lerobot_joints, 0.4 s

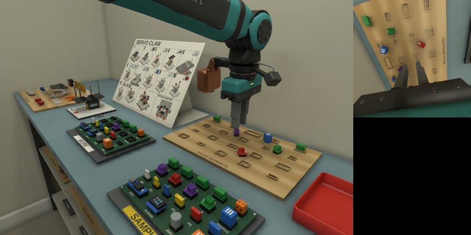R joints 19 13 92 1 72 -97, 755 -238 81, 5 0 -100, -97 22 -5, 22. Camera 216 -405 313, 77 52 -38, 56 -83 0
{"j1.pos": 19.2, "j2.pos": 13.2, "j3.pos": 92.0, "j4.pos": 0.9, "j5.pos": 71.9, "j6.pos": -96.6, "grip.pos": 20}

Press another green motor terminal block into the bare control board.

{"j1.pos": 25.3, "j2.pos": 20.8, "j3.pos": 82.0, "j4.pos": 0.9, "j5.pos": 73.4, "j6.pos": -103.2, "grip.pos": 20}
